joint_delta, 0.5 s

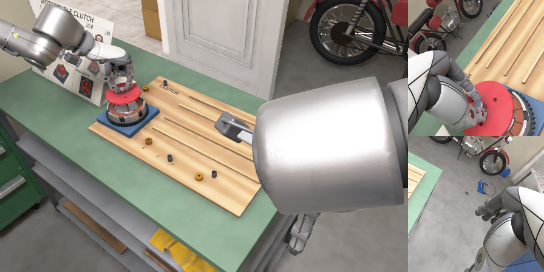R joints 82 93 -57 115 -93 75 -135, 535 -317 304, 0 0 -100, 100 0 0, 104, tips 9 -10 133, 25 112 135, 7 113 135, -11 113 131. L joints 64 90 -76 132 52 -49 61, 576 326 120, 0 0 -100, -97 24 0, 2, tips 16 -38 134, 17 -64 135, 7 -49 68, -11 -47 60. Torso joints 587. Camera 283 -391 659, 45 55 -71, 76 -65 -2

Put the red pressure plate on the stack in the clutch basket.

L495497499499493501504498t503480493i503518493m500501501r500500500
